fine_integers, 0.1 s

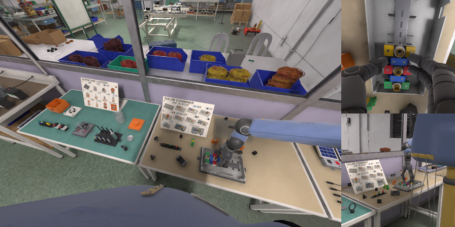R 484 -262 70, -2 0 -100, -100 -1 2, 48, tips 0 -36 177, 15 34 178, -15 36 178. Base. Camera 131 11 904, 62 16 -77, 24 -97 -1
48386,-26173,7046,22264,-21960,-137,4836,0,-3581,17716,1517,3374,17797,-1517,3636,17821,0,0,0

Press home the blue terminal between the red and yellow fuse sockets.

48372,-26175,7062,22267,-21959,-133,4868,0,-3573,17711,1517,3410,17793,-1517,3561,17821,4,2,0
